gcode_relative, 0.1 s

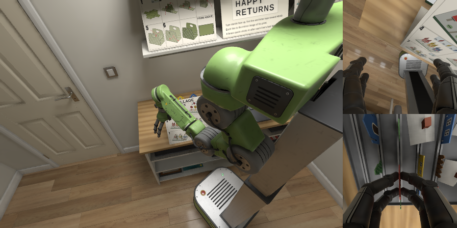R 301 -641 110, 0 -1 -100, -89 46 -1, 0, tips 18 -7 146, 18 6 146, -18 6 146, -18 -6 146. L 404 217 220, 0 0 -100, 0 -100 0, 126, tips 18 74 147, 18 -74 147, -18 -74 147, -18 74 147. Base. Camera -106 486 932, 59 -36 -73, -60 -79 -10

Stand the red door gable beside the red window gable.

T1 G91 G1 X3.8 Y7.8 Z6.6
